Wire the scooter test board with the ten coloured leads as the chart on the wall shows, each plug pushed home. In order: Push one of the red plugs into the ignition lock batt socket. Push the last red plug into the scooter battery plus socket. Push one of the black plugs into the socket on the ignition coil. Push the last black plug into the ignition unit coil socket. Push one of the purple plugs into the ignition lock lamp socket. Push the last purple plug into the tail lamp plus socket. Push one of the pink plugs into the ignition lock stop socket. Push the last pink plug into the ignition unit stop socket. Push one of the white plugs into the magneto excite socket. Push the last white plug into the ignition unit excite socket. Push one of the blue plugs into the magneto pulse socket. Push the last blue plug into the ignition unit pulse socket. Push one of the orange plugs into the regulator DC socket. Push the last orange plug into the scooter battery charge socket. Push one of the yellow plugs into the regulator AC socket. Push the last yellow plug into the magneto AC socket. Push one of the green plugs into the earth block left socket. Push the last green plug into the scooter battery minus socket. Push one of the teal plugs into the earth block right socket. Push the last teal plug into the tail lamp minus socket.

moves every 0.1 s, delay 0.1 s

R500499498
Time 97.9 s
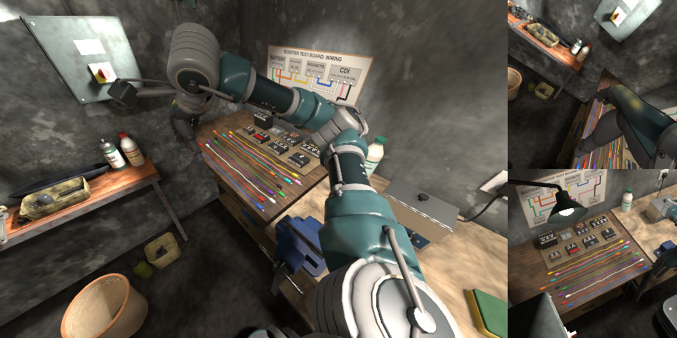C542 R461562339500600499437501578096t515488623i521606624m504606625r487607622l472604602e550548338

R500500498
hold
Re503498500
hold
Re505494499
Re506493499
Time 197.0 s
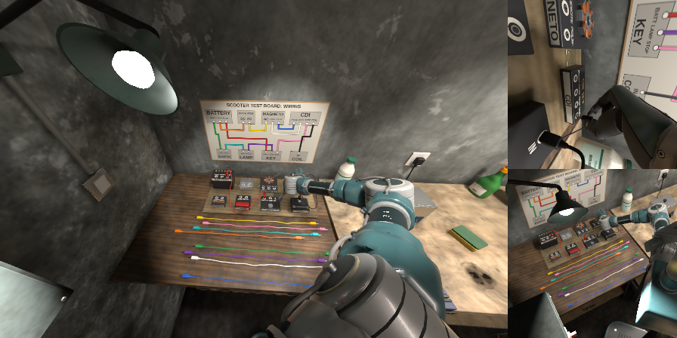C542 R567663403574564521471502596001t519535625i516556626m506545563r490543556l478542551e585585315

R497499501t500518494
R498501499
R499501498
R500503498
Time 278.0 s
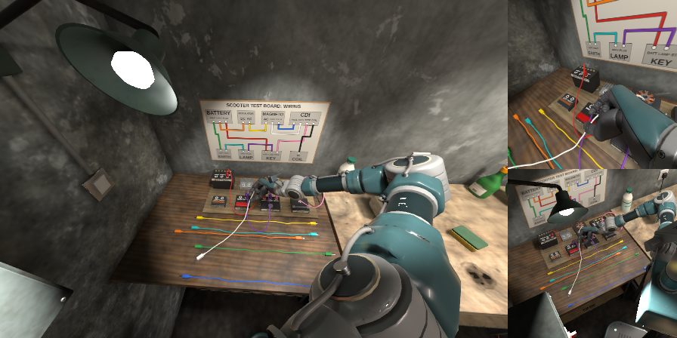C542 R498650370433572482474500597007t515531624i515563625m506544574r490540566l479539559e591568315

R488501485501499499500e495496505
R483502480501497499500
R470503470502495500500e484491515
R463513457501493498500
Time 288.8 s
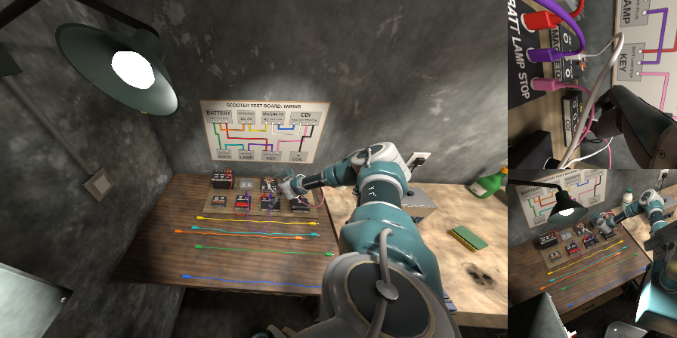C542 R553662403563568538455492589000t515537623i516558625m507545563r490543556l478542551e577568326

hold
hold
hold
R501505498t507531485i507469483
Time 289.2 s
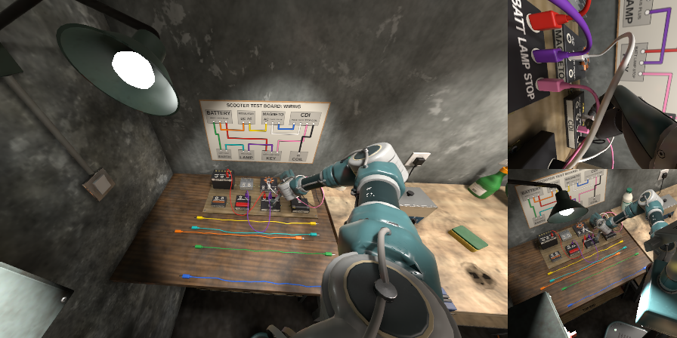C542 R553663404563568538455492589000t515537623i516558625m507545563r490543556l478542551e576569326

R501509497
R503512496t507532484i507468482
R504513496
R506515496
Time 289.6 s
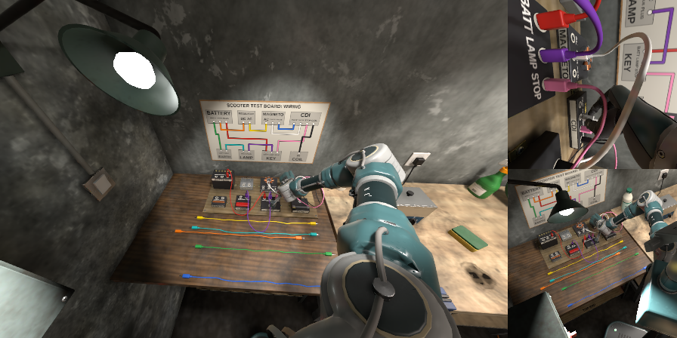C541 R553665404563568538455492589000t514538623i516558625m507545563r490543556l478542551e575570327

R507516496
R507514496t506531484
hold
hold
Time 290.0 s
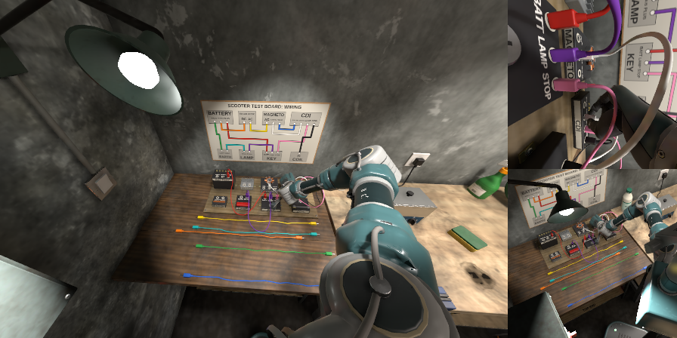C541 R554668404562568539455490589000t511540622i516559625m507545563r490543556l478542551e575572329

hold
R503504498499500500500t506522490i505473488
R499498498500500500500t502508497i501490497
R494490495t500499500i500500499
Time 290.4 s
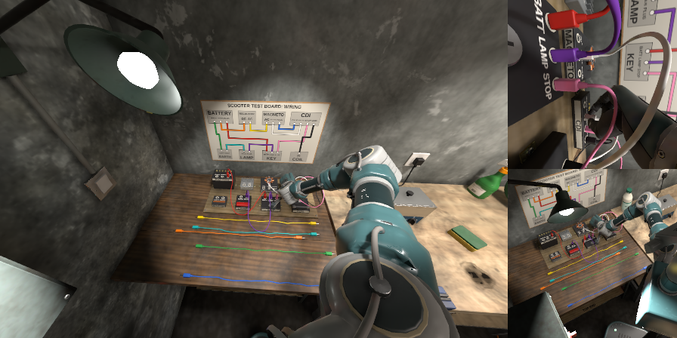C541 R553667403562568539455490589000t511540622i515560626m507545563r490543556l478542551e575571328

R489480489t500499500i500501500
R488465485500502500500t500498500i500501500
R492458479500503500500t500496500i500501500m500500501r500500501l500500501
R500466467500505500500t502494501m500499505r500499502l500498504
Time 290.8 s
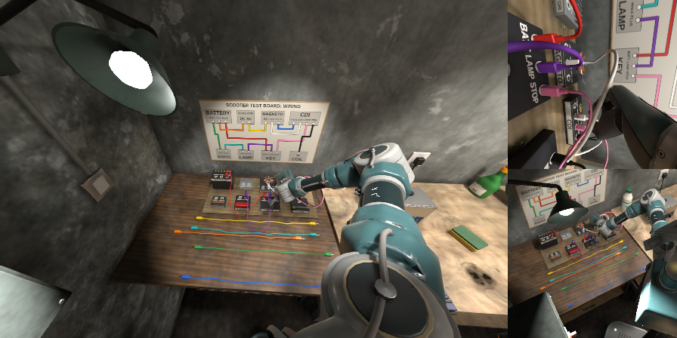C542 R549658398563568538457490590000t511538622i515562626m507545563r490543556l478542551e578568325

R507479455499507499500t503495502m500499504r500498506l500499503
R511490449498507499500t503496502m500499507r500499504l501498505
R511496446498507499500t502498501m499500504l500500503
R511500444499508500500m499501504r500500502l500500502
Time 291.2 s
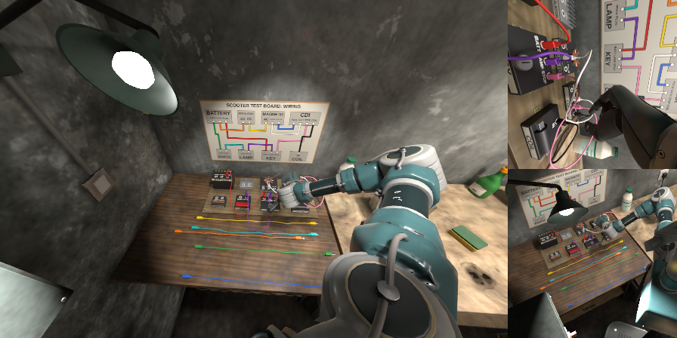C542 R552649380566568531465492593006t514532624i515563625m507543569r490541561l478540556e588564318

R510503444499508500500m500500502l500500502
R511506445498508499500t501499500m500500502r500500502
R511508445498508499500m500500502r500500502
R511510446498508500500m500500502r500500502l501500501
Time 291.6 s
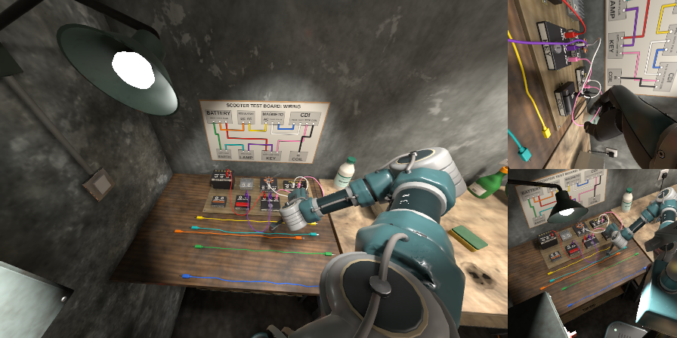C541 R556651357569569522475494597007t515531624i515563625m506544572r490541563l478540558e592564314

R511513446499508500500
R510515446499508499500m500500501r500499501
R510516447498507499500r500499501l500499501
R510516448498507500500
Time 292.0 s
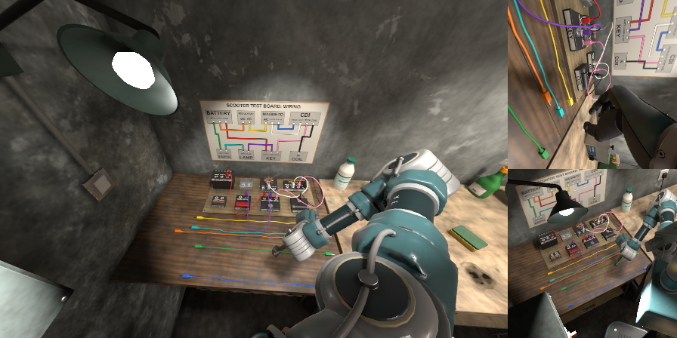C541 R562657331571569512487496599008t515531624i515563625m506544574r490540565l479539559e590568316

R511516447498508500500
R510517447498508500500
R509518449498507500500
R509519454499507500500
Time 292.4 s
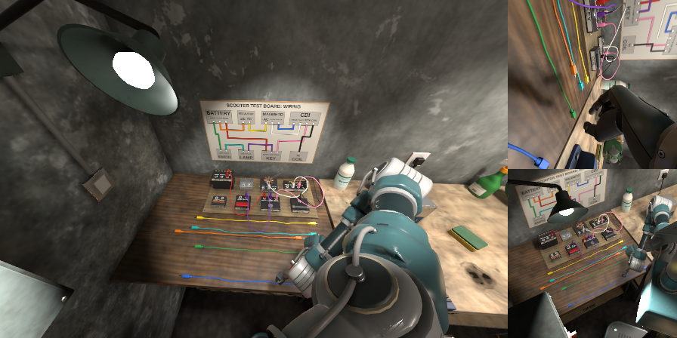C541 R566663312572570504496498600008t515531624i515563625m506544574r490540566l478539560e585575319

R509519459499507500500
R507517465499505500500
R505514473499503500500
R502508485499502500500
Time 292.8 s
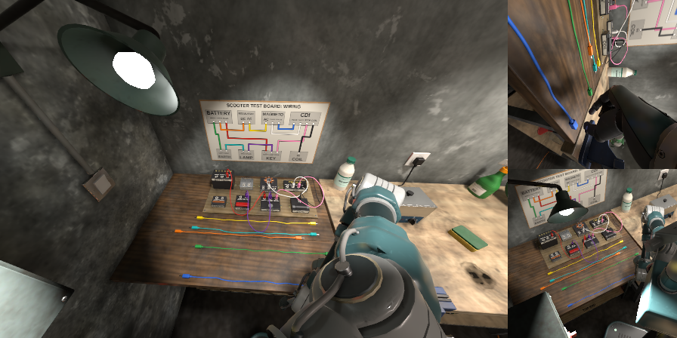C541 R569671294572570497505499600008t515531624i515563625m506544574r490540566l478539560e578589319

R500503495
hold
hold
hold
hold
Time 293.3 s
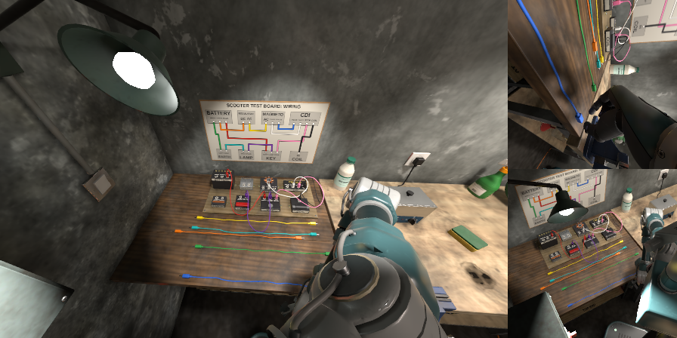C541 R569672293572570496506500600008t515531624i515563625m506544574r490540566l478539560e578590319

R499506497
R499512496500501499500
R499513497
R499510499
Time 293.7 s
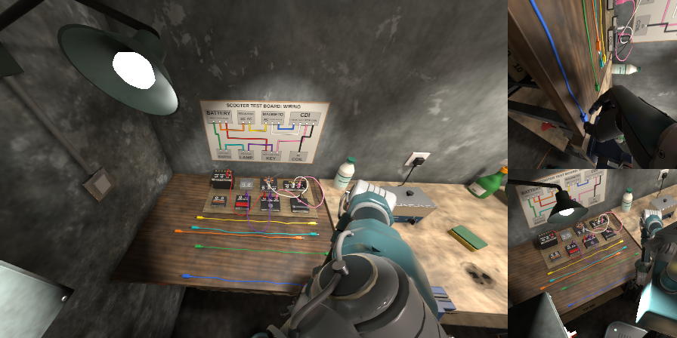C541 R569676292572569495507500600008t515531624i515563625m506544574r490540566l478539560e576593319

R500506499
hold
hold
R499499499t500502499i500497499
Rt501505499i501494499m500500497r500501498l501501498
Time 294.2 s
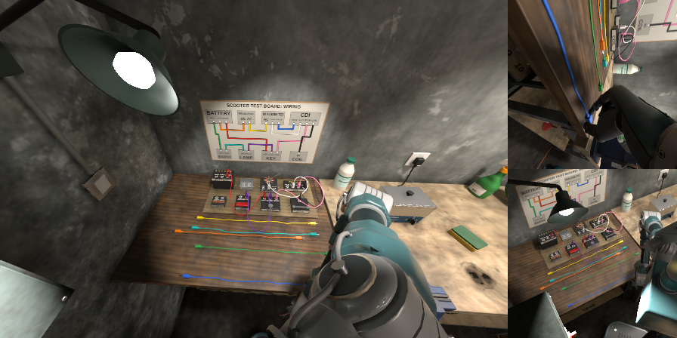C541 R569678292572569495507500600007t515531624i515562625m506544574r490540566l478539560e576594318

Rt501505499i501494499r500500497
Rt501506499i501494498m500500497r500500497l501500497
Rt500502500i500498499m500500497r500500497l500500497
Rt500501500i500499500m500500497r500500497
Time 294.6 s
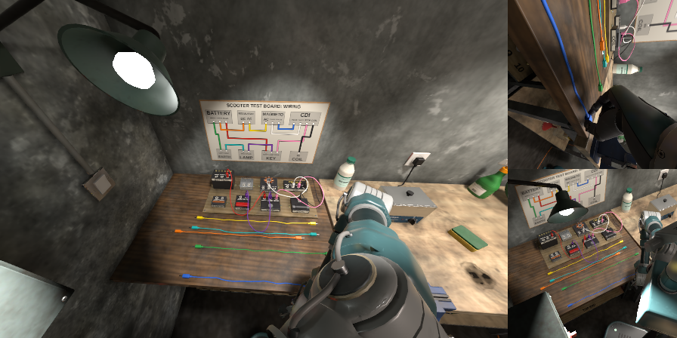C541 R569677292572569495507500600002t515535623i516558624m506544571r490540563l479539557e576594318

R500499498m500500497r500501498l500501498
Ri500499500m500500499
R500499499t500501500r500501500
Ri499500500m500500502r500500501l500500501
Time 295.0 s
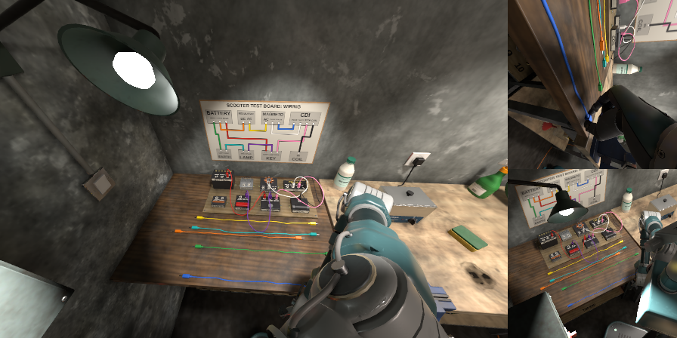C541 R569677292572569495507500600002t515534624i516559625m507544568r490541560l479540555e576594318

R499499499t500500501r500500502l500499502
Rm500500502r500500502
Rt500501500m500500502r500500502l501499502
Ri500499500
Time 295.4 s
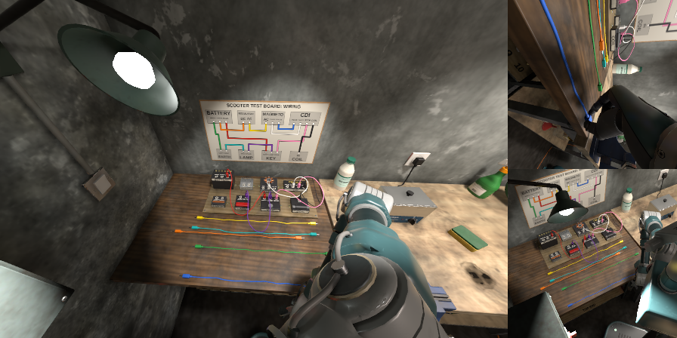C541 R569677292572569495507500600003t515533625i516559625m507544570r490541562l478539556e576594318

Rm500500502r500500501
Rr500500501
R500499499
Rl500500501
hold
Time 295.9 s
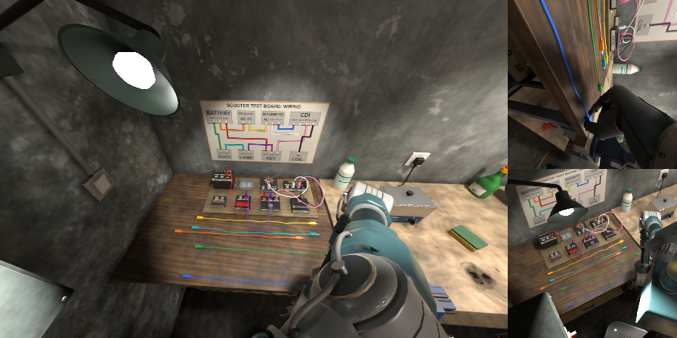C541 R569677292572569495507500600003t515534624i516559625m507544572r490541564l479539558e576594318

hold
Rt500507498i501492498
Rt501518494i503482493m500500498r500500498l500501498
Rt503529487i505472486m500500497r500500497
Rt504531485i506471484m500500497l501500497
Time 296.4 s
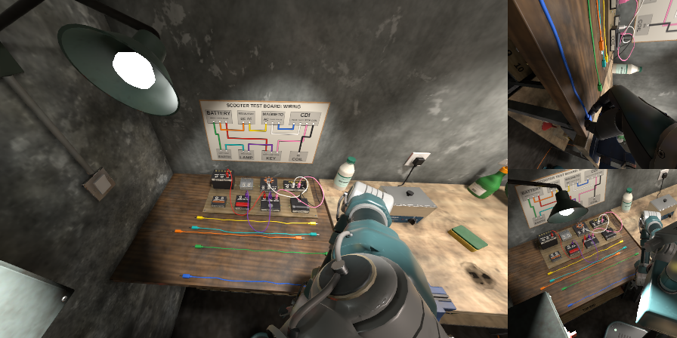C541 R569677292572569495507500600000t515536624i516557625m507544571r490541562l479540557e576594318

Rt505531485i506471484m500500497r500500497l501501498
Ri505470484m500500497l501501498
Rm500500497r500500497l500500498
R499499499m500500497l500500498
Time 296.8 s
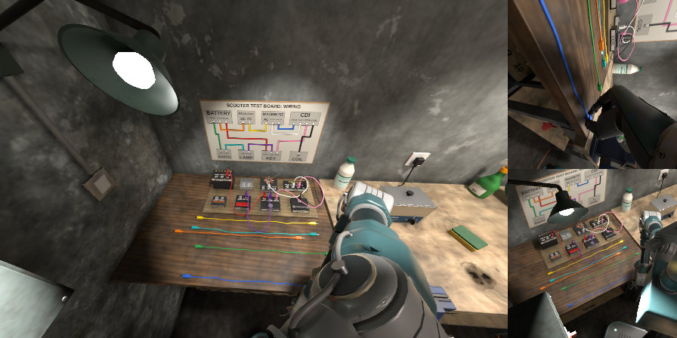C541 R569677292572569495507500600000t514537624i517557625m507544567r490541560l479541554e576594318

R499494500500501501500m500500497r500501497l500500498e502492503
R499484501500502503500
R499473505501503506500m500501498l500501498
R498463509501506511500r499501499
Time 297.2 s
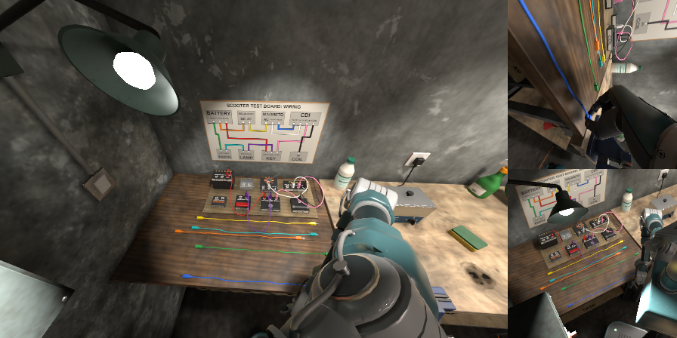C541 R569673292570571494508500600000t514537623i517557625m507544564r491542557l479540552e577591319

R496461517502508515500
R494464527503509517500
R492472536504508517500
R490479542504507517500
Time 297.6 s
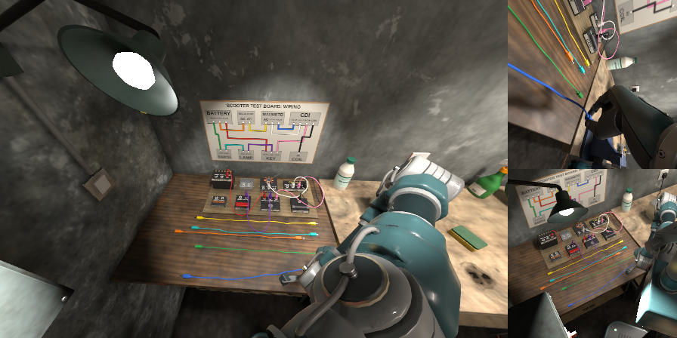C541 R566657304549587489522500598000t514537623i517557625m507545563r490542556l478541551e596563310

R488484546504507518500
R488486547505506518500
R488486548506504518500
R488486548507503519500t506530486r500501500
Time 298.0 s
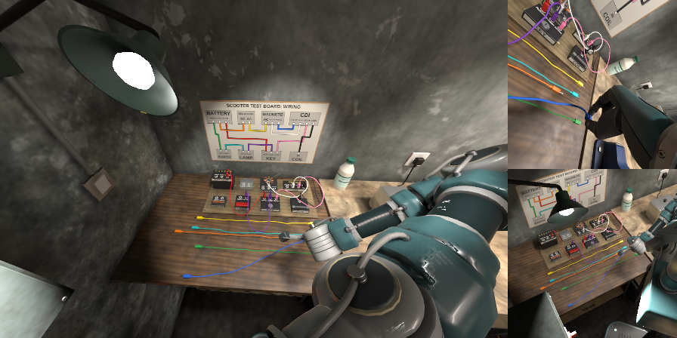C541 R561652322527596491529500596000t514537623i517557625m507545563r490542556l478541551e603552300

R487487549507501519500
R487490549507499519500
R487493549506498519500
R488496549506496518500
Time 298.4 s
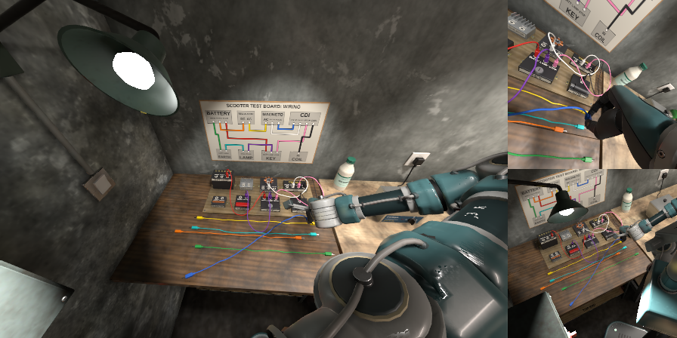C541 R555647344500600500530500595000t515537624i517557625m507545563r490543556l478541551e606548292

R488498548506494518500
R488500546505493518500
R488501545504492517500
R488502544504491516500
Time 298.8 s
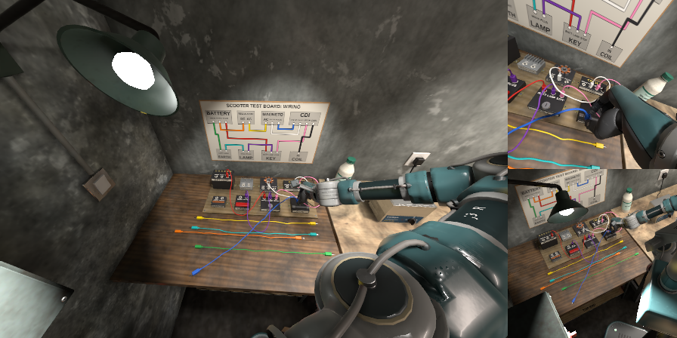C541 R548647367471595506521500598000t515537624i517557625m507545563r490543556l478541551e606550294

R488502544504490516500
R489502543503489516500t507530486
R491501536502490514500
R493501524501493509500
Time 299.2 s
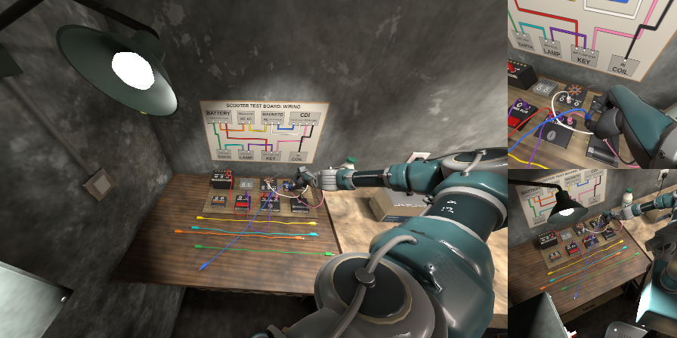C541 R544647383451587505508499600000t516537624i517557625m507545563r490543556l478541551e602554300

R494500516501495506500
R495500513500496505500
R496500513500496505500
R496502513500496506500
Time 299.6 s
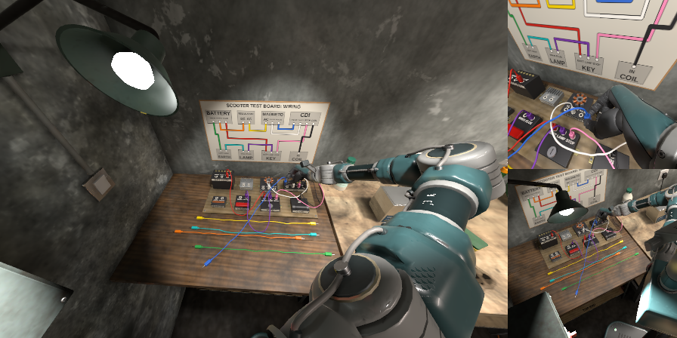C542 R541647392442581501499499600000t517537624i517557625m507545563r490543556l478541551e597557309

R494507520500494509500
R493516527500491512500e480550517
R494524524499492509500e477554515
R499529513
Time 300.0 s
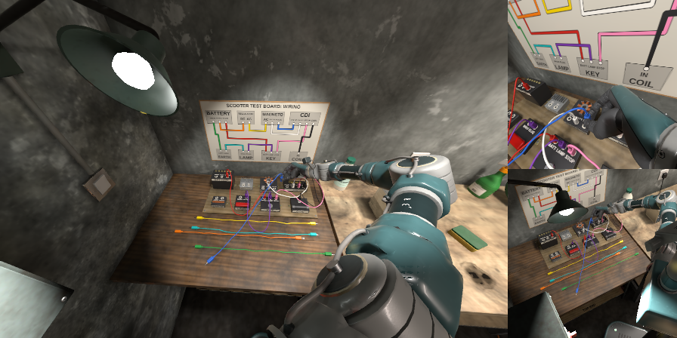C542 R539652400432573494490498599000t517537624i517557625m507545563r490543556l478541551e592567313

R497516506501500501500
R498506499
hold
hold
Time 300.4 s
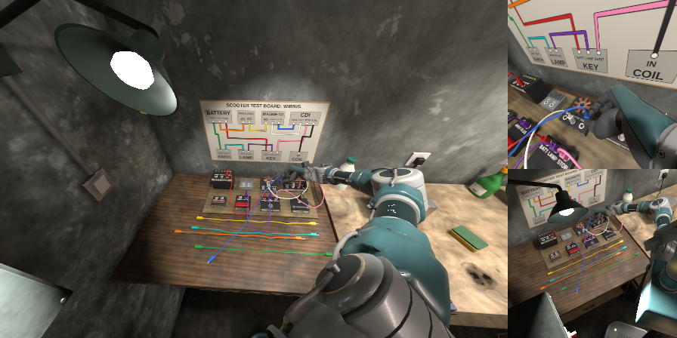C542 R538658403431572493489498599000t517537624i517557625m507545563r490543556l478541551e587578315

R491501498501500499500
R482503497501500497500t504530486
R481507496501500497500t502531485
R487510497502500497500
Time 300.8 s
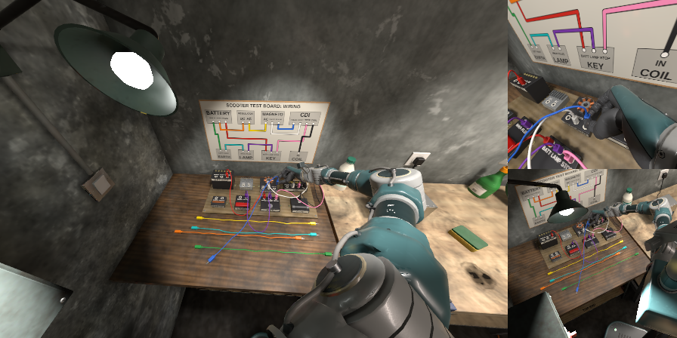C542 R533660402433574494488498599000t517537624i517557625m507545563r490543556l478541551e586579316

R494510497
R499507498
R500507498
R500507498
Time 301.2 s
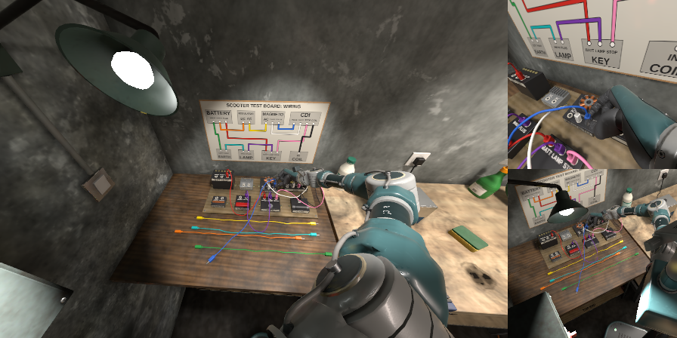C542 R531664403434575495488496599000t516537624i517557625m507545563r490543556l478541551e585582316

hold
hold
hold
R498499498
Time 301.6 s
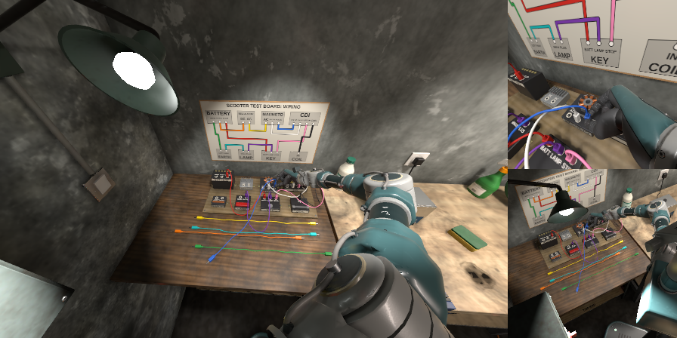C541 R532664403434575495489496599000t516537624i517557625m507545563r490543556l478541551e584582317

R498494497
R499494498
R500495498
hold
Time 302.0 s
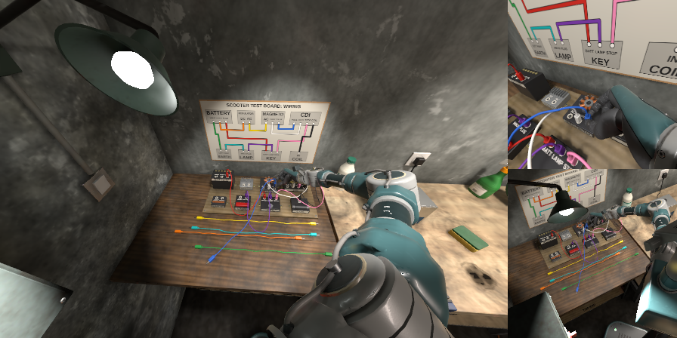C542 R531663402434575495488497599000t515537624i517557625m507545563r490543556l478541551e585581316

hold
hold
hold
R499500497
R499501496
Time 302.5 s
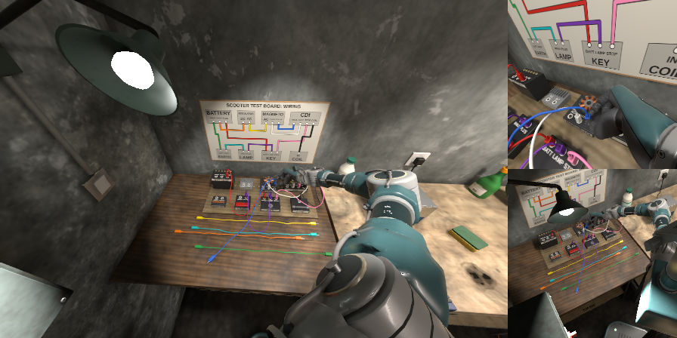C542 R531663402434575495488497599000t515537624i517557625m507545563r490543556l478541551e585580316

R500502496t506531485
R500502497
R500503498
R499504499
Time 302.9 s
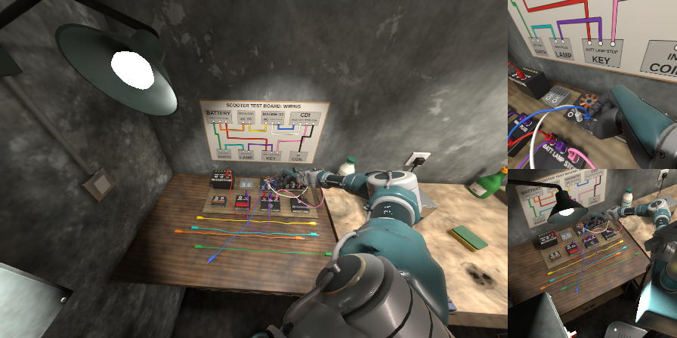C542 R531664401434575495488497599000t515537624i517557625m507545563r490543556l478541551e586581316

hold
R500501498
hold
hold
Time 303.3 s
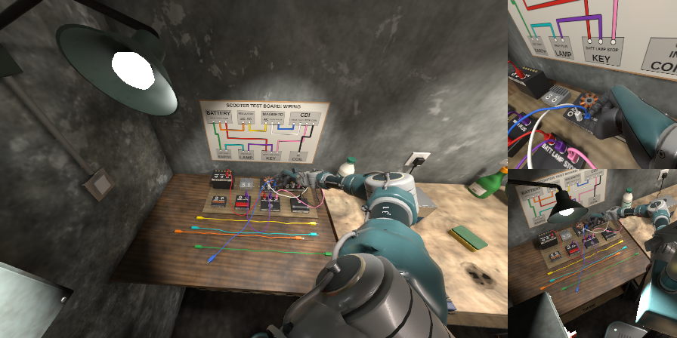C542 R531665402434575495488497599000t516537624i517557625m507545563r490543556l478541551e585582316

hold
R499505498
R499509498
R499511496
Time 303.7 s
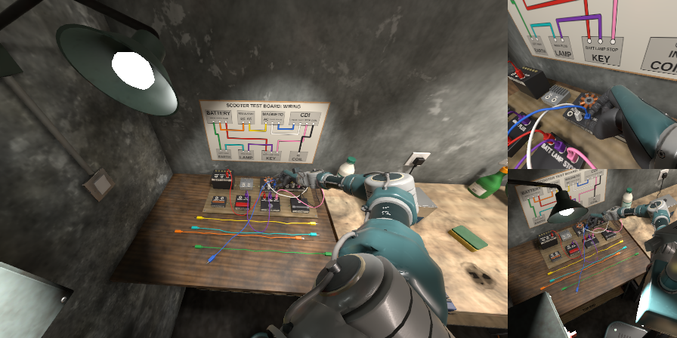C541 R531665402434575495488496599000t516537624i517557625m507545563r490543556l478541551e585583316

R498512495
R498515494
R498517494
R497515494t502531485i505469484
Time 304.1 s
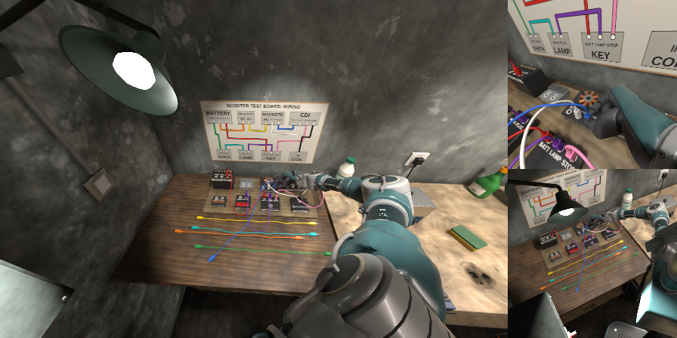C541 R531668402434575496489496599000t517537624i517557625m507545563r490543556l478541551e584585317

R497514494
hold
hold
R498505496t500516494i502483493
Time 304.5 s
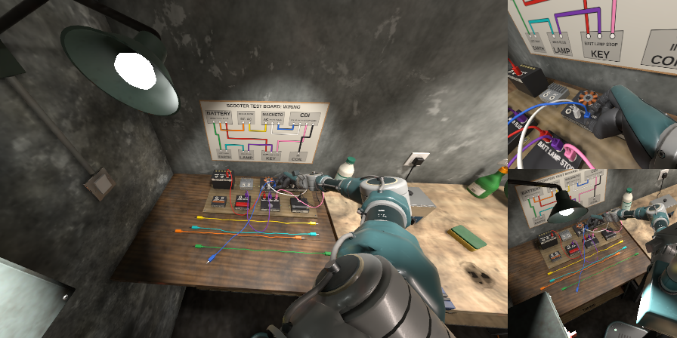C541 R531668403434575496489495599000t518538623i517558625m507545563r490543556l478541551e583586317

R501497498500500500500t499500500i500499500
R506489499t500499500i500501500
R511478497t500499500i500501500
R509464494t501499499i500501499
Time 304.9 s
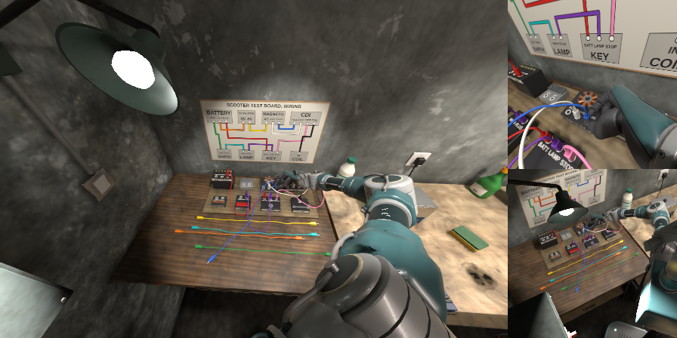C542 R534664401434575496489495599002t517536624i517560626m507545563r490543556l478541551e587581315

R501458487t500497500i500502500m500500502r500499502l500499501
R485466475500499500500t499496500i499502500m500498504r500498503l500499503
R471479464499498500500t498497501m500497505r500497504l501498506
R465490461499498500500i499501500m499500505r500499506l501499505
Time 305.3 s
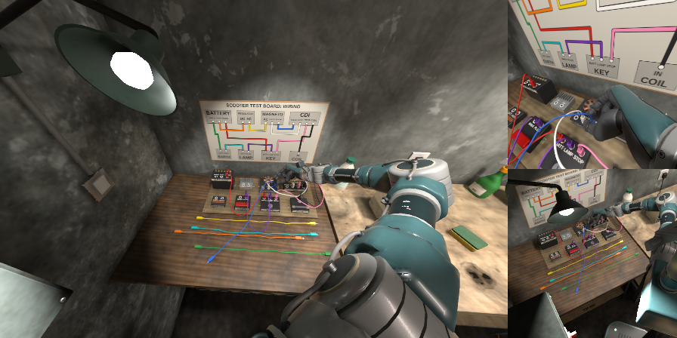C542 R530651395434575496488495599005t517533624i516562625m507544566r490541559l478540553e592569313

R467496463500498501500m499500504l500500503
R472500466499497500500t499499500m500500504r500500504l500500503
R477500470499497500500t499499500m500499503l500500502
R480499474500497500500m500500502r500500502
